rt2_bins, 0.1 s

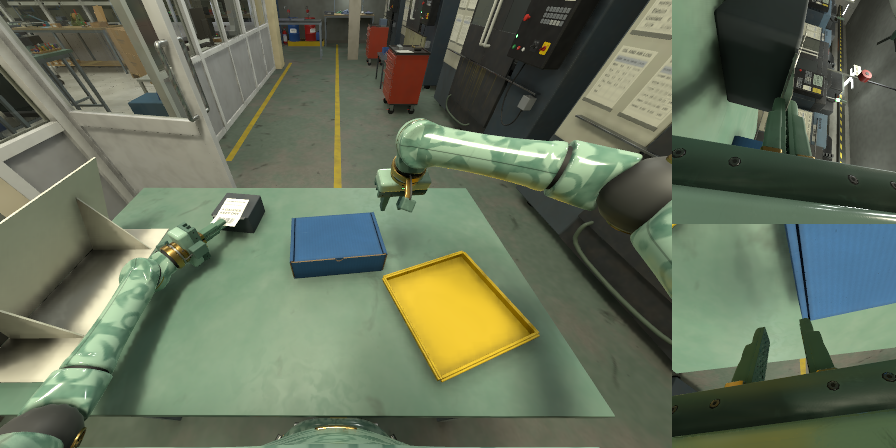R 584 -146 159, 28 3 -96, -10 100 0, 34. L 593 334 78, 85 -52 -6, 7 0 100, 0. Base. Head 0 46. Camera 140 -1 549, 69 0 -72, 0 -100 0

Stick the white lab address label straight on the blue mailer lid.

0 128 128 128 128 128 128 176 123 129 131 128 128 128 248 128 128 128 128 128
